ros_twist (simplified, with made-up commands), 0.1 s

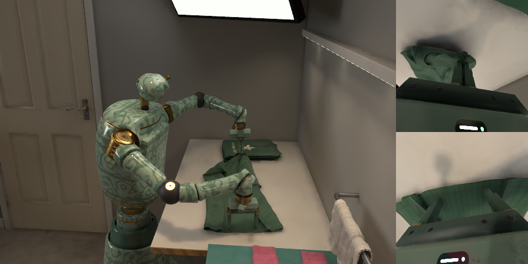R 615 -229 835, 0 0 -100, -95 -32 0, 97. L 499 347 928, 14 -31 -94, 95 32 4, 4. Base. Camera 829 -1547 1708, -27 90 -33, 96 29 -1

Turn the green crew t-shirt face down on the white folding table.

right_twist: {linear: {x: 0.017, y: -0.071, z: -0.001}, angular: {x: 0.00, y: 0.00, z: 0.00}}
right_gripper: {position: 0.097}
left_twist: {linear: {x: -0.018, y: 0.034, z: -0.041}, angular: {x: -0.44, y: -0.01, z: -0.05}}
left_gripper: {position: 0.000}
cmd_vel: {linear: {x: 0.000, y: 0.000}, angular: {z: 0.00}}
